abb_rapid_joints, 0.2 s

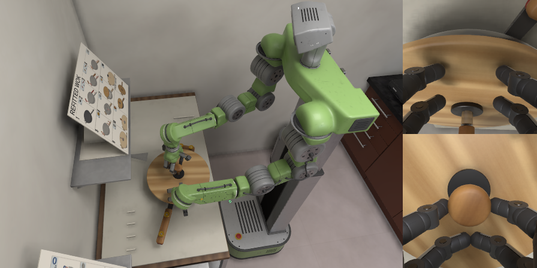R joints -22 0 82 18 43 -124 12, 521 -15 173, 0 0 -100, 59 81 0, 35, tips 18 -26 147, 18 26 146, -18 7 141, -18 -7 141. L joints 6 -15 73 41 74 -123 -136, 505 109 135, 1 -52 -86, 100 3 -1, 49, tips 18 33 146, 18 -32 146, -18 -33 147, -18 33 147. Torso joints 798. Base. Camera 539 723 1327, -12 -62 -78, -99 16 2
T_ROB_R: MoveAbsJ [-22.4,-0.4,82.5,17.6,43.5,-124.1,11.7], vmax, fine, tool0;
T_ROB_R: g_MoveTo 35.2;
T_ROB_R: Set_thumb [18.2,-25.5,146.7];
T_ROB_R: Set_index [18.4,25.7,146.1];
T_ROB_R: Set_middle [-18.4,7.3,141.3];
T_ROB_R: Set_ring [-18.4,-6.7,141.3];
T_ROB_L: MoveAbsJ [5.6,-15.4,73.0,40.6,74.3,-123.3,-136.2], vmax, fine, tool0;
T_ROB_L: g_MoveTo 49.1;
T_ROB_L: Set_thumb [18.2,32.8,146.4];
T_ROB_L: Set_index [18.4,-32.4,146.3];
T_ROB_L: Set_middle [-18.4,-33.4,147.0];
T_ROB_L: Set_ring [-18.4,33.4,146.6];
Set_torso [798.2];
Set_base [0.0,0.0,0.0];

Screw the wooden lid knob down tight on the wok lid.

T_ROB_R: MoveAbsJ [-22.2,-3.1,84.6,18.4,43.7,-124.3,40.6], vmax, fine, tool0;
T_ROB_R: g_MoveTo 20.4;
T_ROB_R: Set_thumb [18.4,-10.6,142.3];
T_ROB_R: Set_index [18.4,4.7,139.2];
T_ROB_R: Set_middle [-18.4,5.8,140.8];
T_ROB_R: Set_ring [-18.4,-5.2,140.8];
T_ROB_L: MoveAbsJ [5.7,-15.7,72.2,41.2,73.9,-122.2,-137.4], vmax, fine, tool0;
T_ROB_L: g_MoveTo 51.1;
T_ROB_L: Set_thumb [18.8,33.1,146.2];
T_ROB_L: Set_index [18.4,-34.8,147.6];
T_ROB_L: Set_middle [-18.4,-33.3,147.1];
T_ROB_L: Set_ring [-18.4,33.2,146.5];
Set_torso [797.3];
